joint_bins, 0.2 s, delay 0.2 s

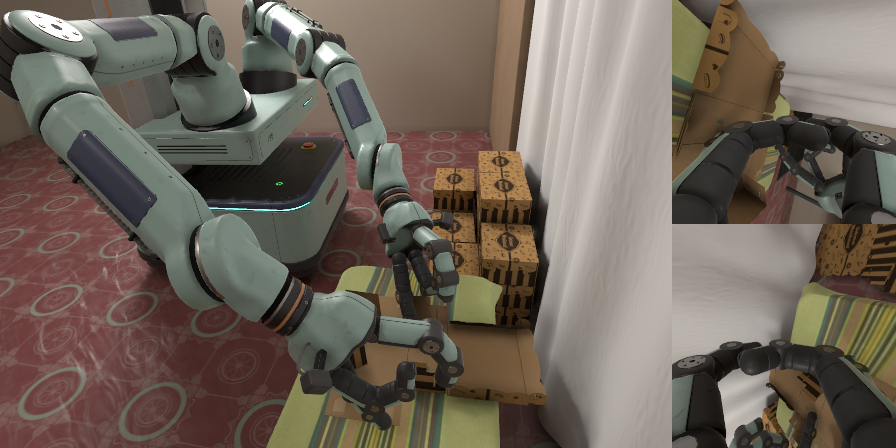R joints 89 61 53 76 -13 26 94, 574 -756 294, 76 6 -65, -64 -6 -76, 46, tips 0 -36 165, 15 -25 119, -15 91 178. L joints -49 108 3 30 137 6 25, 583 -588 284, 41 -80 -45, 29 -35 89, 43, tips 0 36 165, 15 25 119, -15 -84 180. Torso joints 9. Camera 589 -1109 723, -24 84 -49, 97 23 -9

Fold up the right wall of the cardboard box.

128 129 127 130 129 123 129 79 128 128 128 128 128 128 128 128 128 128 128 127 128 128 128 128 77 128 128 128 128 128 128 128 128 128 128
